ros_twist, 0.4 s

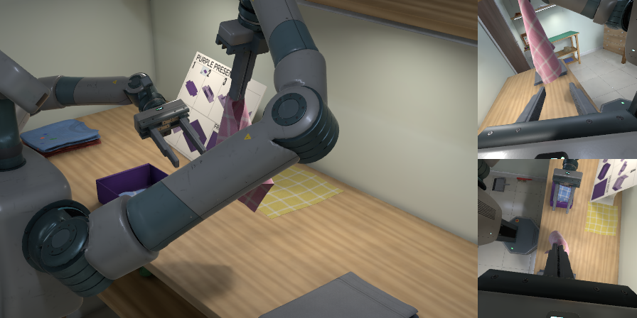R 512 -102 1232, -1 35 -94, 100 -1 -2, 2. L 511 94 1026, -9 -93 -36, -98 15 -14, 60. Base. Camera -381 -1306 1754, 54 73 -41, 79 -61 -3

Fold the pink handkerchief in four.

right_twist: {linear: {x: 0.000, y: 0.000, z: 0.000}, angular: {x: 0.00, y: 0.00, z: 0.00}}
right_gripper: {position: 0.000}
left_twist: {linear: {x: 0.002, y: -0.008, z: -0.029}, angular: {x: -0.08, y: 0.23, z: 0.24}}
left_gripper: {position: 0.060}
cmd_vel: {linear: {x: 0.000, y: 0.000}, angular: {z: 0.000}}
